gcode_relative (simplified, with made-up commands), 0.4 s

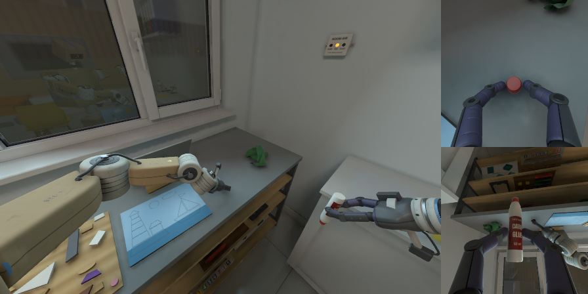R 442 -219 193, 50 51 -70, -68 73 4, 19, tips 0 -17 146, 0 18 146. L 600 145 21, 66 -8 -75, -12 -99 -1, 30, tips 0 23 146, 0 -23 146. Base. Head 14 31. Camera 118 21 545, 82 21 -52, 25 -97 0

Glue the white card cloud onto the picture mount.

T1 G91 G1 X0.0 Y0.0 Z0.0 A0.0 B0.0 C0.0 S3.5
T1 M100 (thumb) 0.0 -1.2 1.1
T2 G91 G1 X-4.4 Y0.8 Z5.3 A0.0 B0.0 C0.0 S43.6
T2 M100 (thumb) 0.0 6.6 0.0
T2 M100 (index) 0.0 -5.7 0.0
